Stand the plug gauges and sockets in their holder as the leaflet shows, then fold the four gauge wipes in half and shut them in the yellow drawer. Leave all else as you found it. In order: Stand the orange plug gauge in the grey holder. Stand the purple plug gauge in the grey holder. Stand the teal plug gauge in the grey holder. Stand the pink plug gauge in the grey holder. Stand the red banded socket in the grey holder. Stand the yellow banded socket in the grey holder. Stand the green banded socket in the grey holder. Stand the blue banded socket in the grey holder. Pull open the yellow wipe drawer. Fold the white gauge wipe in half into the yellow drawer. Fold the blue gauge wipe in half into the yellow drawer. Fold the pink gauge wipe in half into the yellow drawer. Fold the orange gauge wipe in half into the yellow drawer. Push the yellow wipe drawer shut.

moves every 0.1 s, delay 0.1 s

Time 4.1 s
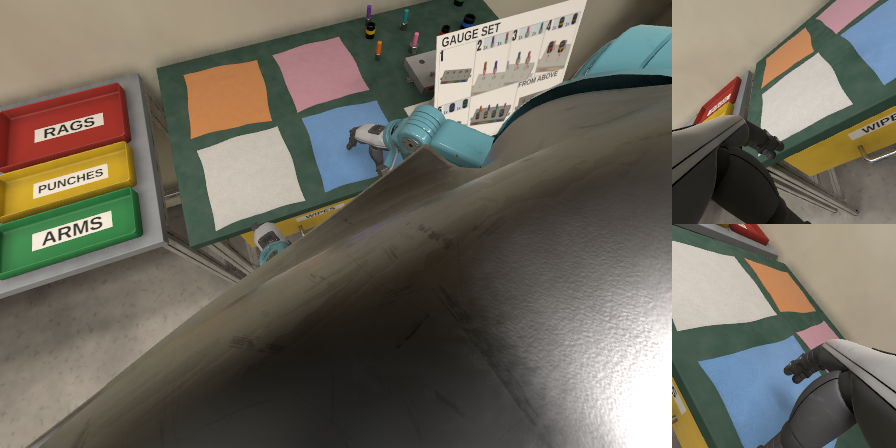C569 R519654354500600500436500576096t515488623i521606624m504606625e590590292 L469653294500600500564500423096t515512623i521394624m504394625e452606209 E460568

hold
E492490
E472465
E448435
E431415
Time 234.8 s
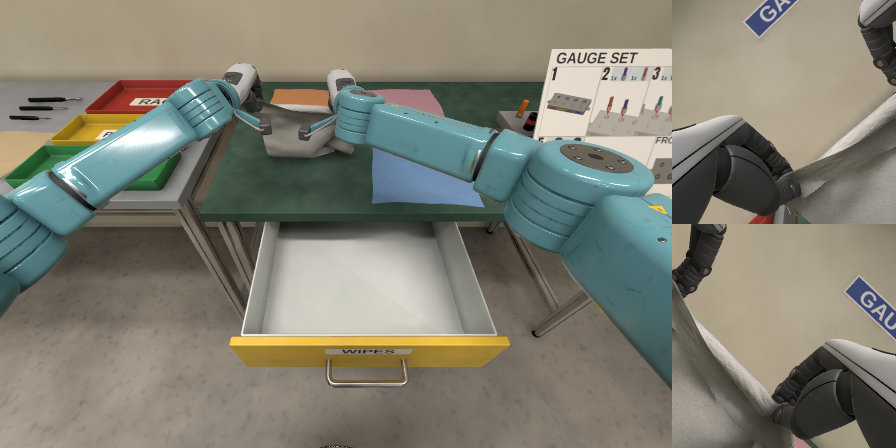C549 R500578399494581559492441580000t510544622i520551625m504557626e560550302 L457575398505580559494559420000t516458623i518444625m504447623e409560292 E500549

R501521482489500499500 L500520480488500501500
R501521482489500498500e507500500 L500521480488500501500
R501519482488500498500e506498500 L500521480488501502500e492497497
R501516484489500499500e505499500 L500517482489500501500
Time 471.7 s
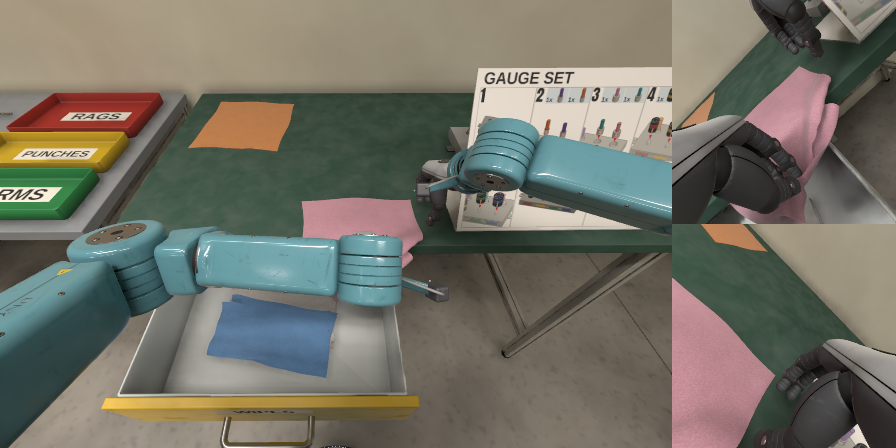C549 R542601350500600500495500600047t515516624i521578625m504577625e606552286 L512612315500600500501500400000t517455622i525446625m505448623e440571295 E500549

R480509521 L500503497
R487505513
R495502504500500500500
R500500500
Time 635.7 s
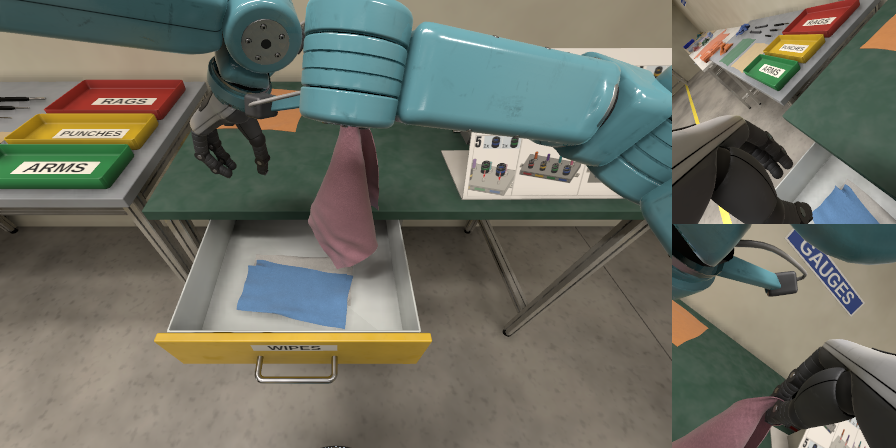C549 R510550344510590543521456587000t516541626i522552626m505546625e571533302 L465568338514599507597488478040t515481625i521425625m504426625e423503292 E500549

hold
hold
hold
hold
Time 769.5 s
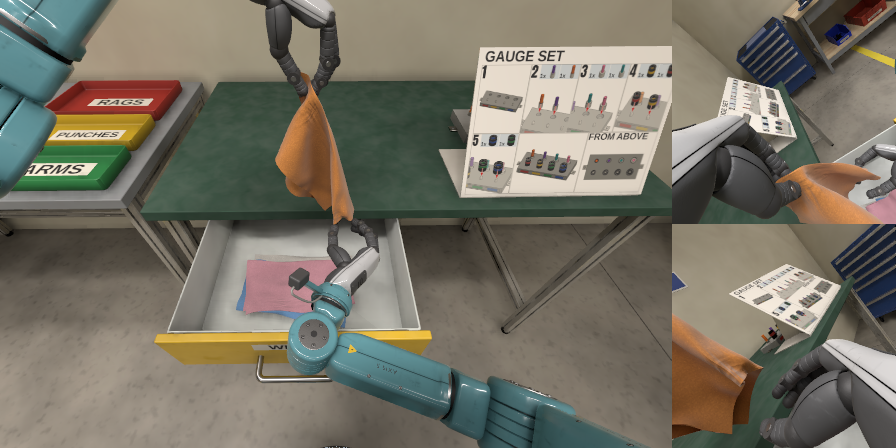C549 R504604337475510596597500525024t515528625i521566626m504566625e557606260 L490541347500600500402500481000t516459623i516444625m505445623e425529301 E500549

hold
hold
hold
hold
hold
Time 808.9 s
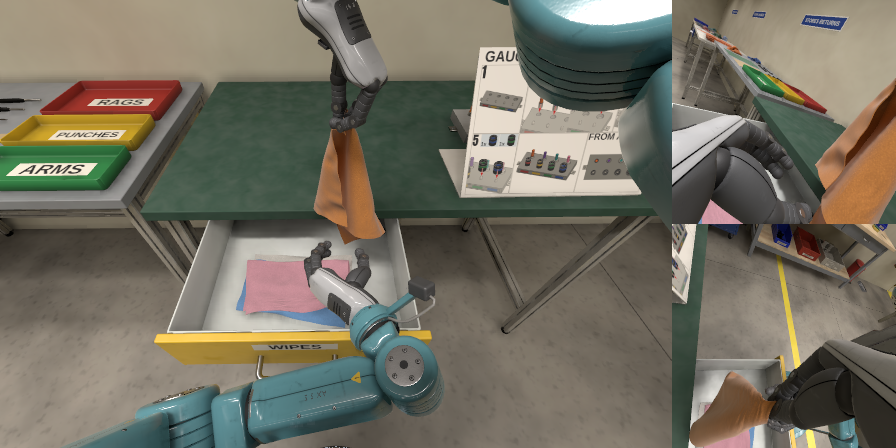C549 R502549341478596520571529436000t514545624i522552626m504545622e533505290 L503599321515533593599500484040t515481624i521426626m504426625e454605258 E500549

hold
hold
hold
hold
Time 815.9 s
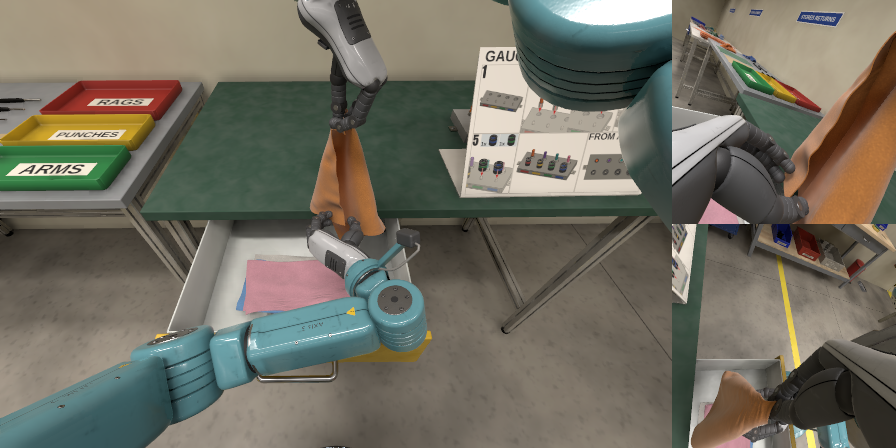C549 R502549341478596520571529436000t514545624i522552626m504545622e533505290 L501598337515533593599500484028t515475625i521432625m504432625e452597273 E500549

hold
hold
hold
hold
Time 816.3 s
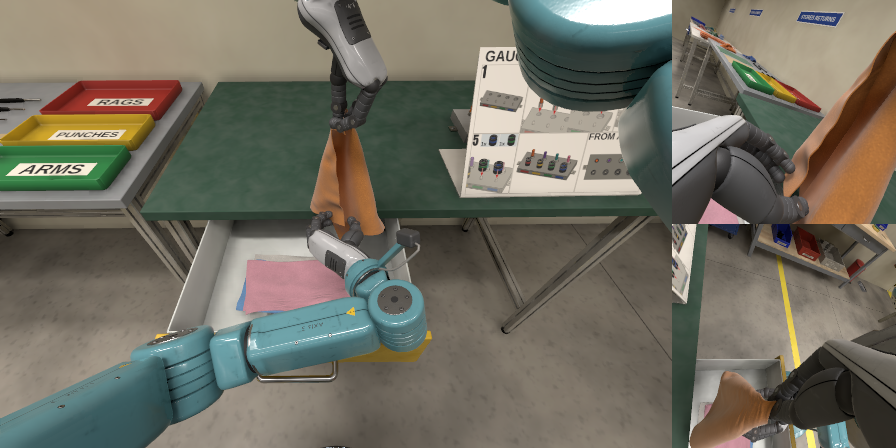C549 R502549341478596520571529436000t514545624i522552626m504545622e533505290 L501598337515533593599500484028t515475625i521432625m504432625e452597273 E500549

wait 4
L500500504
L500500507
L499501509e499496505
L499501508e498494507
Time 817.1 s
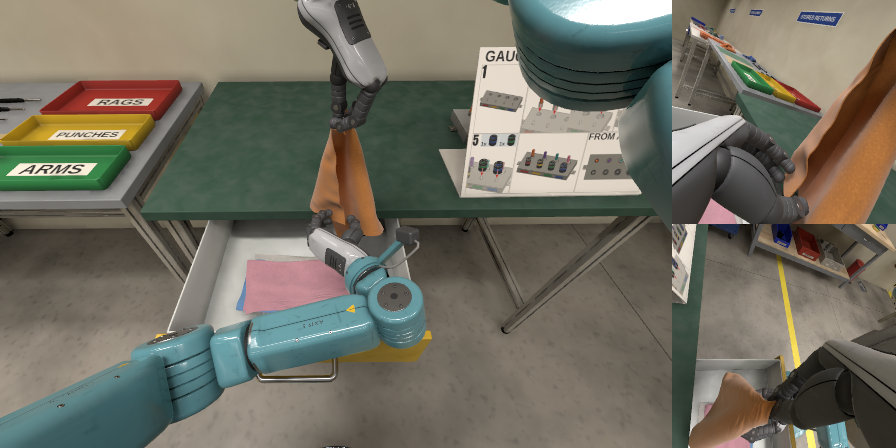C549 R502549341478596520571529436000t514545624i522552626m504545622e533505290 L501598339515533593599500484028t515475625i521432625m504432625e452596274 E500549

L499500505
hold
L500500500
hold
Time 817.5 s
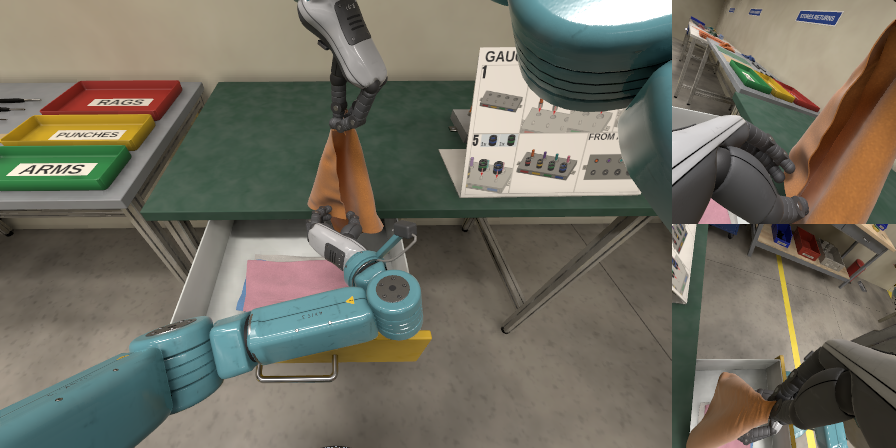C549 R502550341478596520571530436000t514545624i522552626m504545622e533506290 L501598341515533593599500484028t515475625i521432625m504432625e451595275 E500549

hold
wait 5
L499500500t501502500i500498500m500498500
L497500501
L496500501t500506500i500494500m500494500
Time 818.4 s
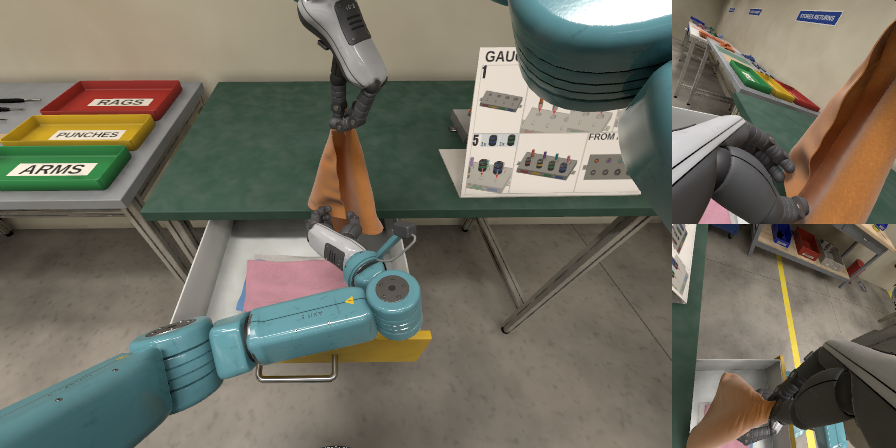C549 R502550341478596520571530436000t514545624i522552626m504545622e533506290 L501598341515533593599500484030t515476625i521431625m504430625e451595275 E500549

L496500501t500502500i500498500m500498500
L497499501t500506500i500494500m500494500
L497499501t500502500i500498500m500498500
L496499501t500507500i500493500m500493500
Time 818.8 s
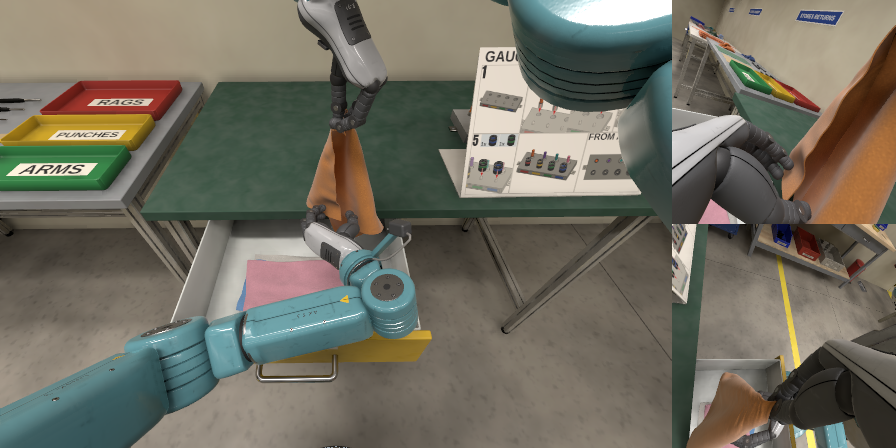C549 R502550341478596520571530436000t514545624i522552626m504545622e533506290 L499598342515533593599500484041t515481625i521425625m504425625e450595275 E500549

L496499501t500502500i500499500m500499500e497503497
L497499501t500506500i500494500m500494500e499505495
L497499501t500506500i500494500m500494500e499505494
L498500500m500495500
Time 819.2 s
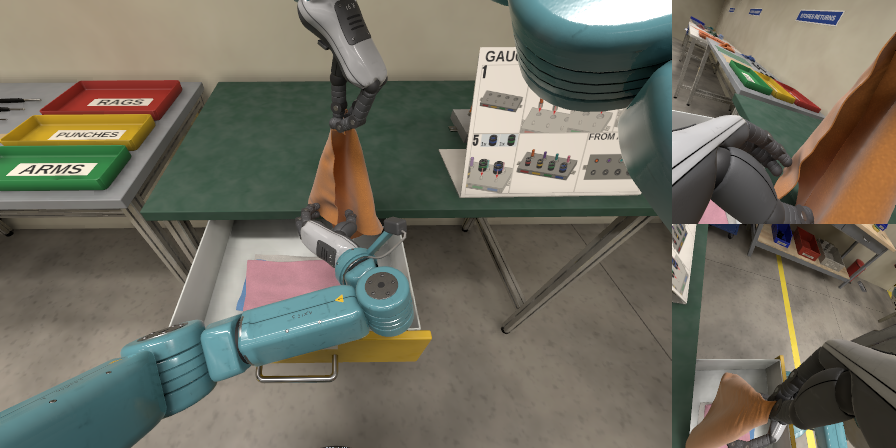C549 R502550341478596520571529436000t514545624i522552626m504545622e533505290 L498597342515533593599500484053t515487625i521419625m504419626e449596274 E500549

hold
hold
hold
hold
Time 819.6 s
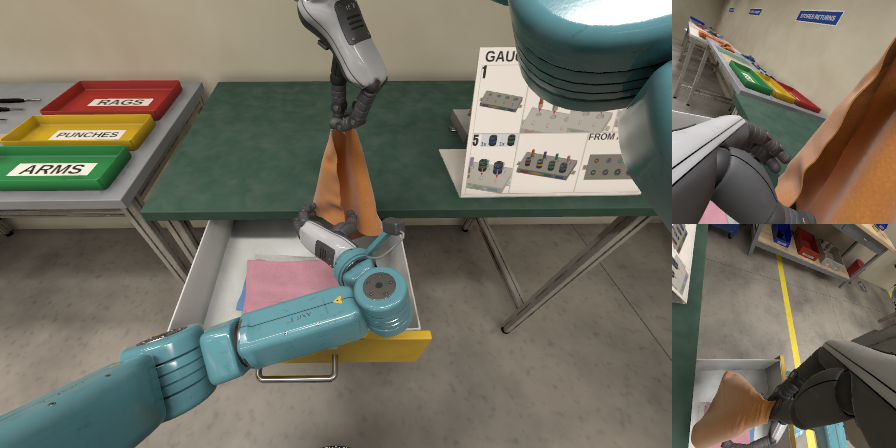C549 R502550341478596520571530436000t514545624i522552626m504545622e533506290 L497597342515533593599500484058t515489625i521417625m504417626e449597273 E500549

hold
hold
hold
hold
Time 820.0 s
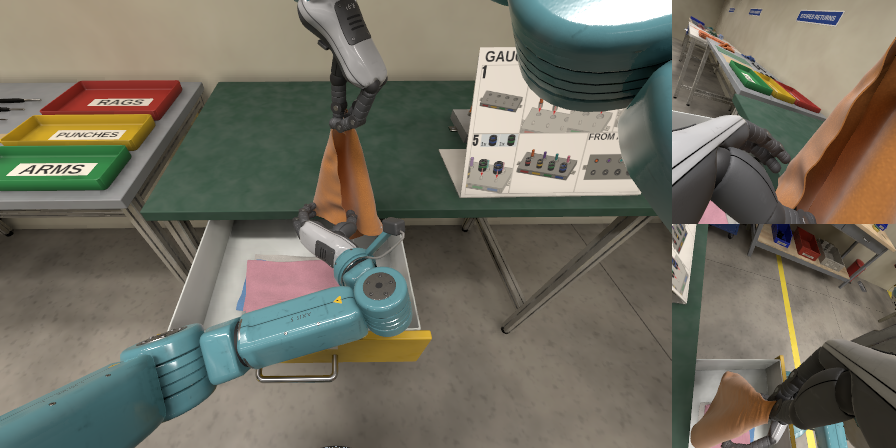C549 R502550341478596520571529436000t514545624i522552626m504545622e533506290 L497597342515533593599500484058t515489625i521417625m504417626e449597273 E500549

hold
hold
hold
hold
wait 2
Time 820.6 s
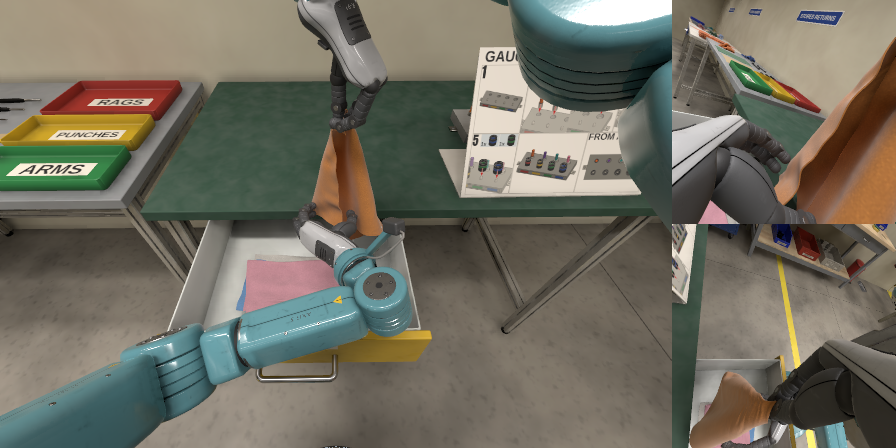C549 R502550341478596520571529436000t514545624i522552626m504545622e533506290 L497597342515533593599500484058t515489625i521417625m504417626e449597273 E500549

hold
hold
hold
hold
hold
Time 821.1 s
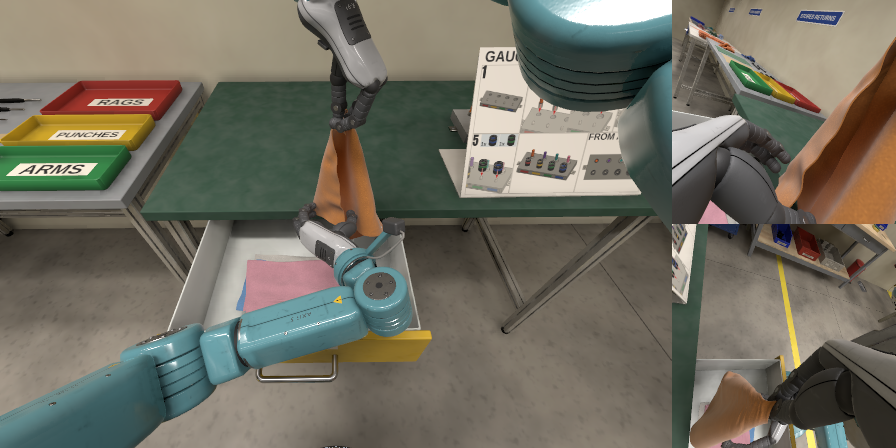C549 R502550341478596520571529436000t514545624i522552626m504545622e533506290 L497597342515533593599500484058t515489625i521417625m504417626e449597273 E500549

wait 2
L501499499t500497500i500503500m500503500
L501499498t501494499m500502499
L501499497t500497500m500502500
Lt500497500i500502500m500501500
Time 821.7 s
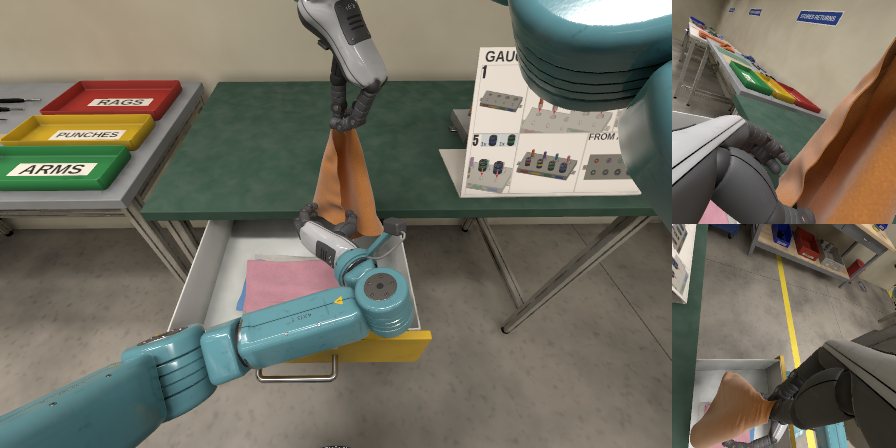C549 R502550341478596520571530436000t514545624i522552626m504545622e533506290 L498597341515533593599500484051t515485624i521419625m504419625e449597273 E500549

Lt500490499i500507499m500504499
Lt500499500i500502500m500502500
Lt500497500i500505500m500505500
Lt500498501i500504501
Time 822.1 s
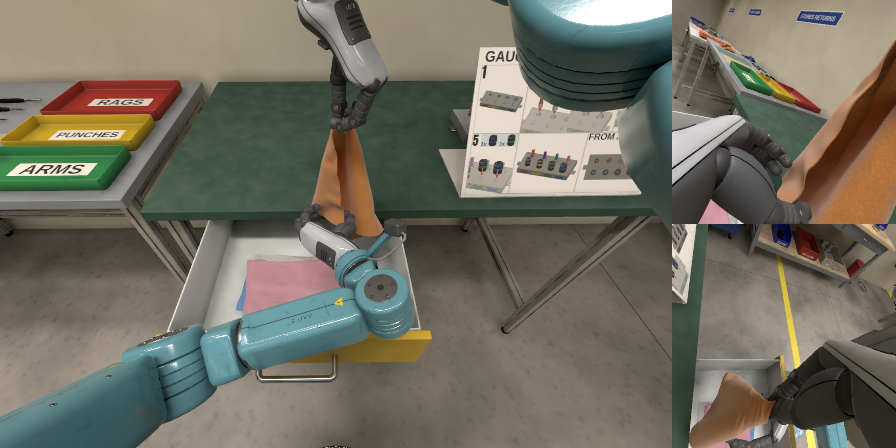C549 R502550341478596520571529436000t514545624i522552626m504545622e533506290 L498597341515533593599500484043t515481624i521424625m504422625e449597273 E500549

Lm500505500
Lt500496500i500505500m500504500
Lt500495500i500506500m500504501
Lt500495500i500506500m500504501
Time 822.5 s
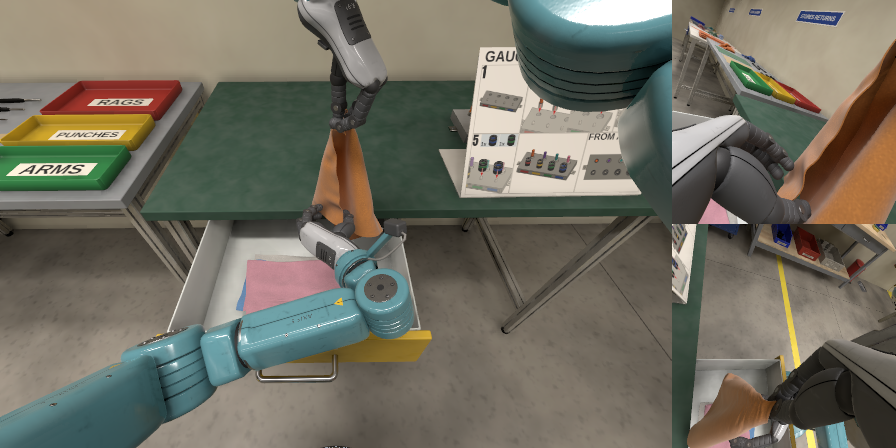C549 R502550341478596520571530436000t514545624i522552626m504545622e533506290 L498597341515533593599500484033t515477625i521430625m504428625e449597273 E500549

Lt500495500i500505500m500505500
Lt500495500i500506500m500506500
Lt500495500i500506500m500506500
Lt500495500i500506500m500506500
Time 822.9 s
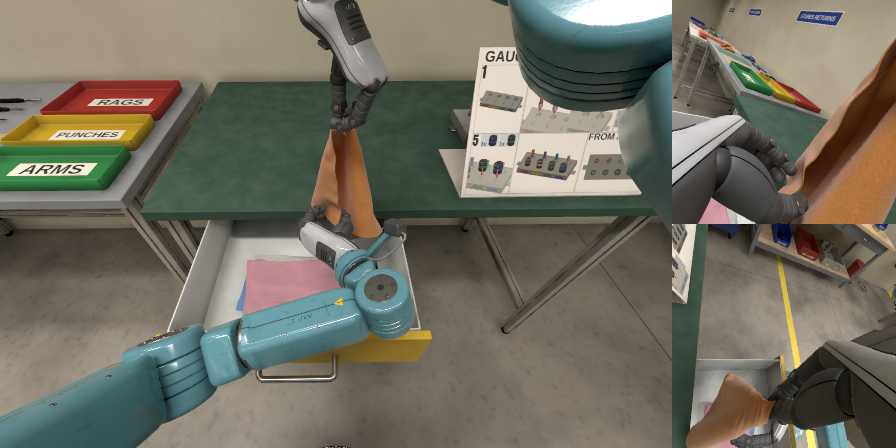C549 R502550341478596520571530436000t514545624i522552626m504545622e533506290 L498597341515533593599500484020t516470625i521438626m504435626e449597273 E500549

Lt500495500i500506500m500506500
Lt500495500i500506500m500506500
Lt500495500i500506500m500506500
Lt499495500i500507500m500506500
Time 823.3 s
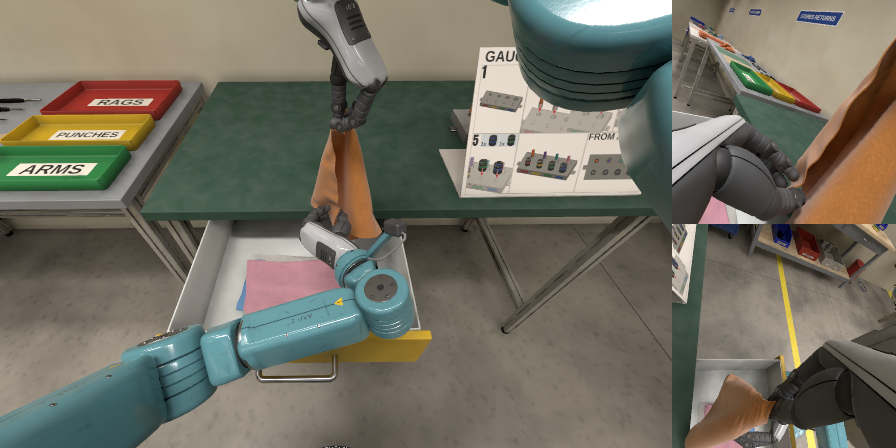C549 R502550341478596520571530436000t514545624i522552626m504545622e533506290 L498597341515533593599500484006t516465625i521445626m504442626e449597273 E500549

Lt499495499i500507499m500506499
Lt500494499i500507498m500506499
Lt500494500m500506500
Lt500496500m500505500
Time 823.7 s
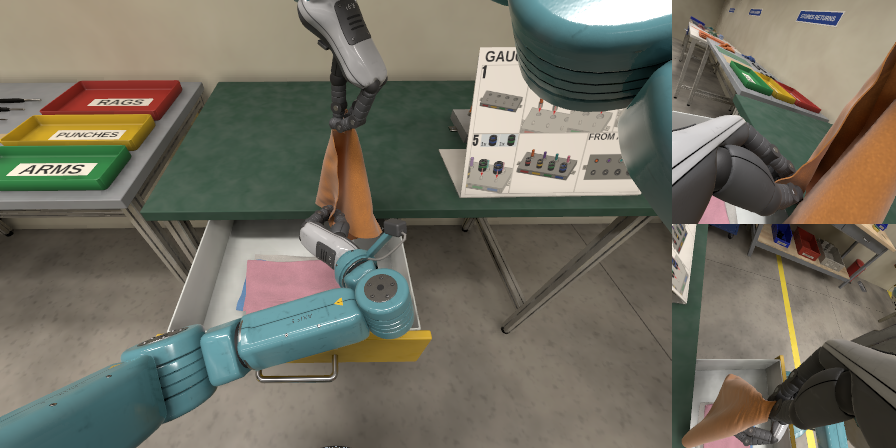C549 R502550341478596520571530436000t514545624i522552626m504545622e533506290 L498597341515533593599500484000t514462625i522449626m504449626e449597273 E500549

Lt501492498i499506498m500502499
Lt503480492i498513494m501506496
Lt504470487i497520491m501509495
Lt504469485i496521490m501510494
